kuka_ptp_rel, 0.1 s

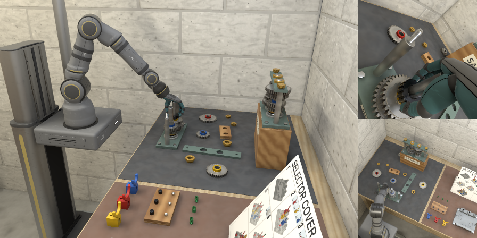R joints -12 12 10 128 -7 3 4, 443 169 919, 0 0 -100, 91 41 0, 39, tips 13 13 104, 20 65 105, 5 65 106. Torso joints 555. Base. Camera 730 -1092 1478, -19 89 -41, 98 20 0

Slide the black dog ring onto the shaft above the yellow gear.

GRIP(42.9)
SET_thumb({thumb_x -0.1, thumb_y -1.8, thumb_z 0.1})
SET_index({index_x 0.2, index_y 1.5, index_z 0.0})
SET_middle({middle_x 0.0, middle_y 1.5, middle_z 0.1})
